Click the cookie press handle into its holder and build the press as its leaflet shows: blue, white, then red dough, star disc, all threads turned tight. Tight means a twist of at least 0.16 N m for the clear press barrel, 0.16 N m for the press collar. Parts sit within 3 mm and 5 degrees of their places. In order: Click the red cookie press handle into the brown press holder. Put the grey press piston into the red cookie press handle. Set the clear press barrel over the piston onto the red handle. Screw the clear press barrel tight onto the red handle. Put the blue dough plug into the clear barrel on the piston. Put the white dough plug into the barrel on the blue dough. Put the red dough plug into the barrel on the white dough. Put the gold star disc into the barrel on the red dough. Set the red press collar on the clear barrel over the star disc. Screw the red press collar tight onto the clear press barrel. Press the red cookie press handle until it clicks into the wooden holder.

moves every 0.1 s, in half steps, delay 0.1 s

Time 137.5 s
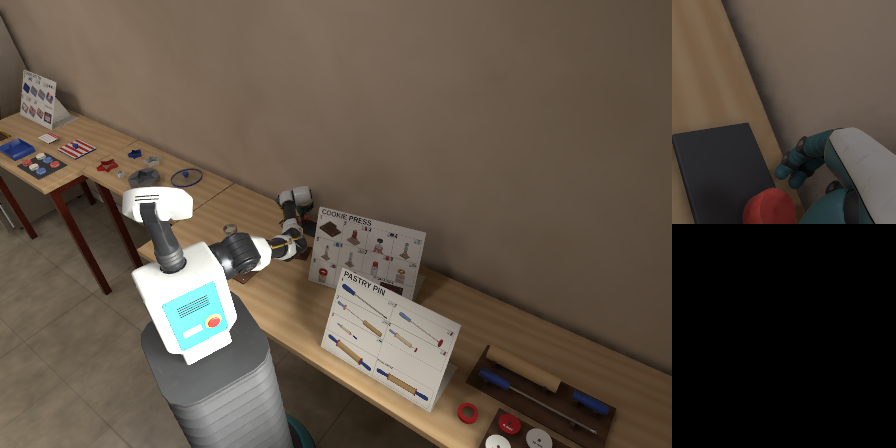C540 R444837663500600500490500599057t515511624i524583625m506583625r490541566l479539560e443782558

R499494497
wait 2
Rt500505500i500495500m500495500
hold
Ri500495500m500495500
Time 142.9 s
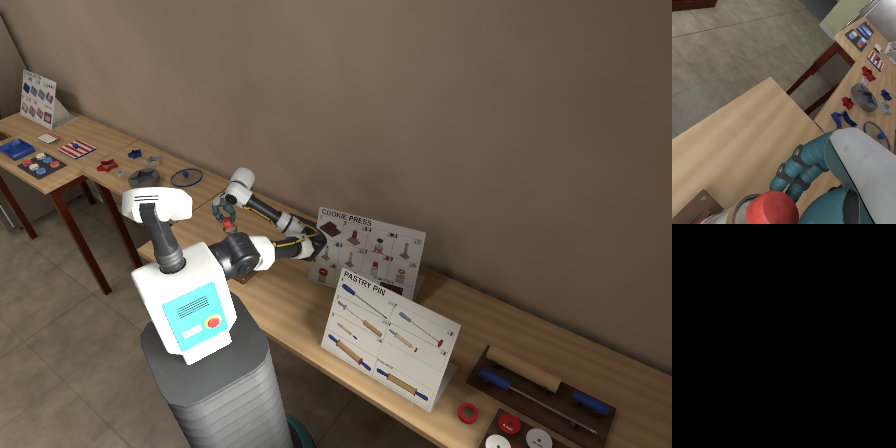C540 R382780594501600501409500541027t515524624i523567625m506567625r490543556l478542551e461776552

R499496497499500502500
R501496498497500501500
R500500500
R498504499
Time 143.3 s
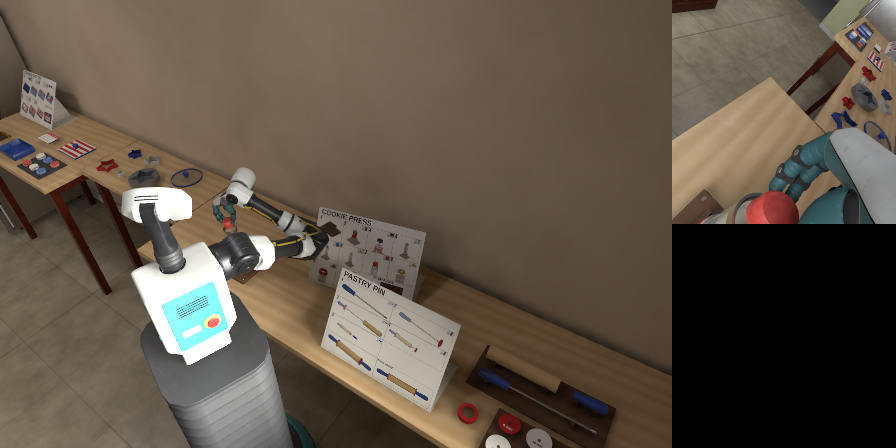C540 R383780594500600499409500541027t515524624i524567626m506567625r490543556l478542551e464774552

R496510498
R496512498
R496514498
R496514498
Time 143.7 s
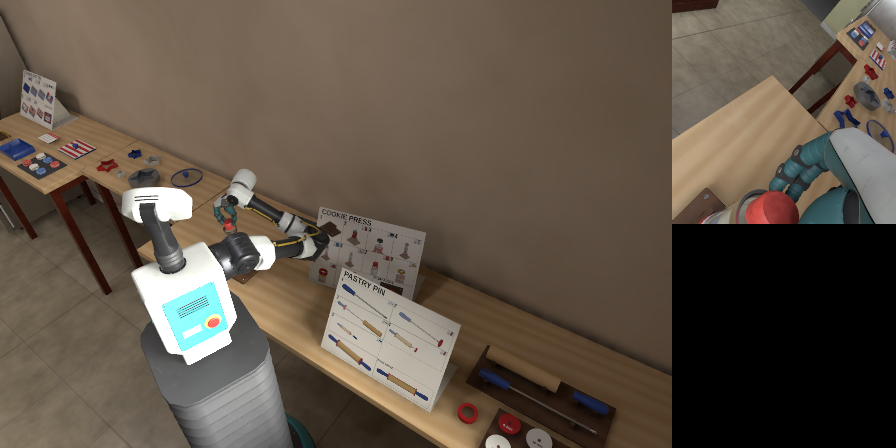C540 R383782594500600499409500541027t515524624i524567626m506567625r490543556l478542551e464775551

R496516498
R496514500
R496506500
hold
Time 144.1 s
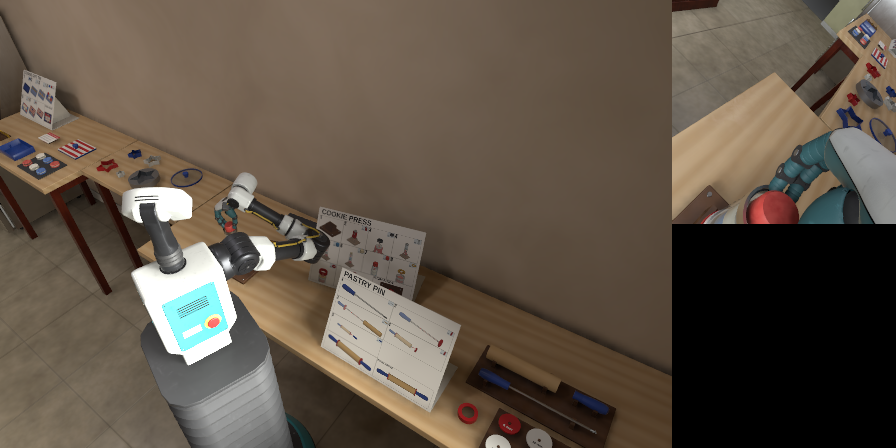C540 R383786594500600499409500541027t515524624i524567626m506567625r490543556l478542551e464777549

R496498498
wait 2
Rt500505499i500497499m500498499
Rt500499500i500499500m500499500
Rt500498500i500502500m500502500
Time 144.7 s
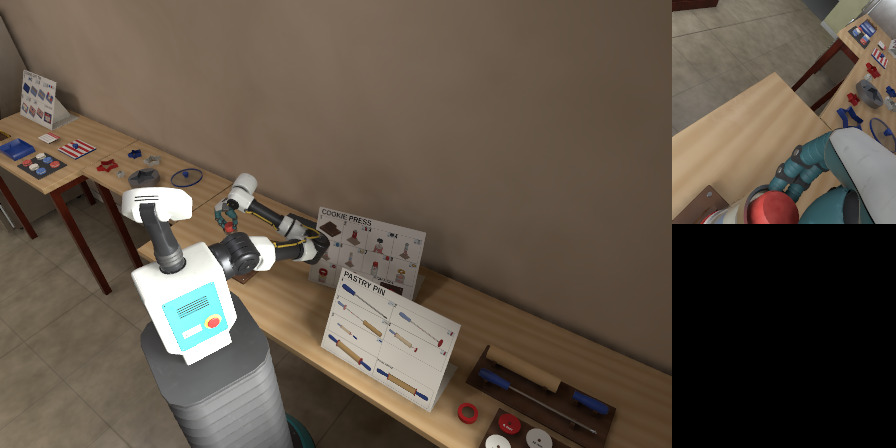C540 R383786594500600499409500541028t515524624i524567626m506567625r490543556l478542551e464777549

Rt500496500i500505500m500504500
Rt500491500i500513500m500511500r500499502l500499501
Rt500489500i500516499m500512500r500497503l501498505
Rt500493500i500510500m500509500r500498506l500499503
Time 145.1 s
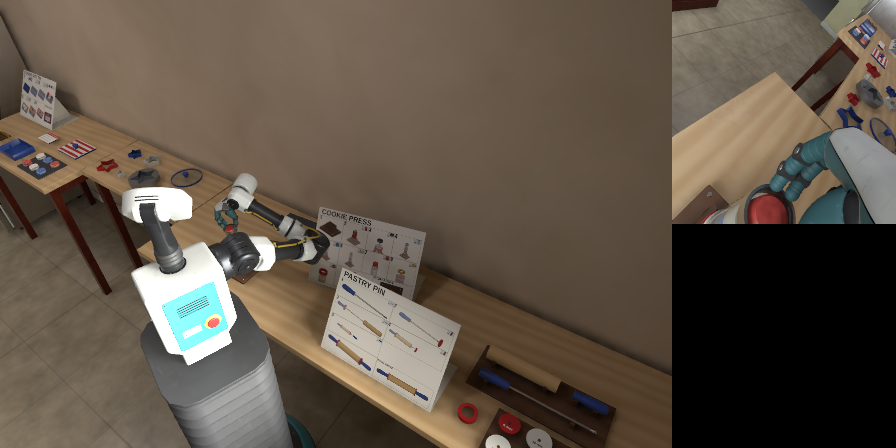C540 R383786594500600499409500541043t515517624i524575626m506574625r490542557l478541552e464777549

Ri500503500r500499504l501499506
Rr500500503l501499504
Rt501501500i500498500r500500502
R496490498i500499500r500500502l500500502
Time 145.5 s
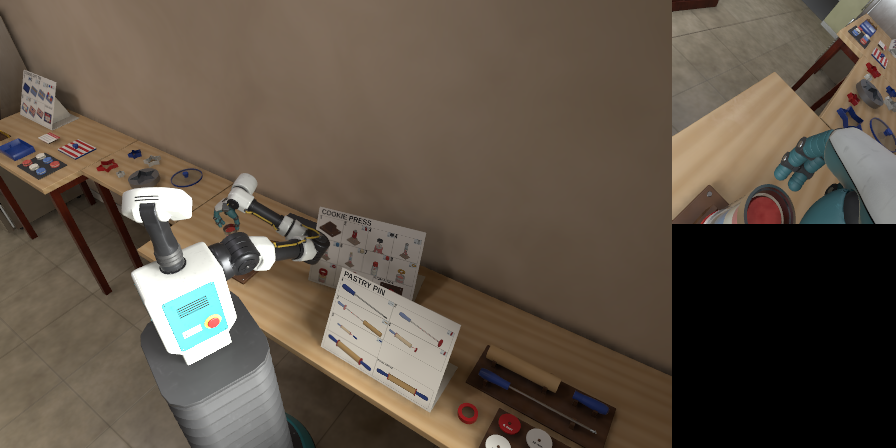C540 R383786594500600499409500541054t514512624i524581626m506581625r490540562l479540558e464777549

R496478498r500500502l500500502
R496468498r500500502
R496468498r500500502
R496476498r500500502
